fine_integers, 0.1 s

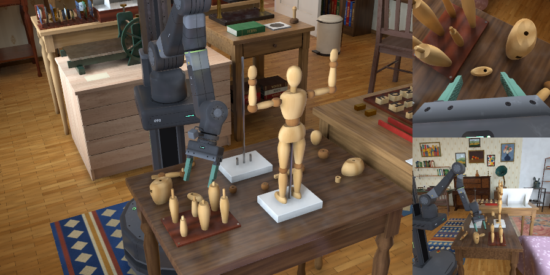R 598 -6 795, 36 -35 -87, -70 -72 0, 80. Base. Camera 1894 -256 1638, -87 19 -46, 24 97 -5
59760,-636,79542,26476,-10764,7105,7980,0,0,0

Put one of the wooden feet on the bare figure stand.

59952,-891,78922,26474,-10765,7101,7980,2,-18,-1
